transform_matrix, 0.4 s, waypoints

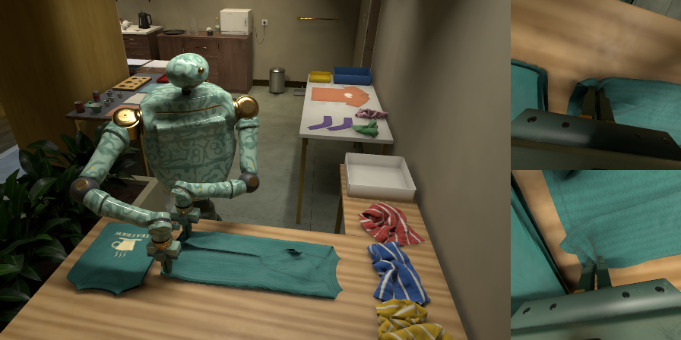R 448 -184 833, 1 0 -100, 46 89 1, 6. L 272 -81 830, 0 0 -100, 47 88 0, 5. Base. Camera 1420 -168 1801, -81 27 -51, 32 95 0
right matrix: -0.888 0.460 0.009 0.448 0.460 0.888 0.002 -0.184 -0.007 0.006 -1.000 0.833; gripper: 0.006
left matrix: -0.885 0.466 -0.002 0.272 0.466 0.885 0.002 -0.081 0.002 0.001 -1.000 0.830; gripper: 0.005
base: 0.000 0.000 0.000

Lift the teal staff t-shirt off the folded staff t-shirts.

right matrix: -0.888 0.459 0.008 0.454 0.459 0.888 0.002 -0.171 -0.006 0.006 -1.000 0.882; gripper: 0.001
left matrix: -0.884 0.463 -0.058 0.279 0.467 0.878 -0.108 -0.069 0.001 -0.122 -0.992 0.880; gripper: 0.002
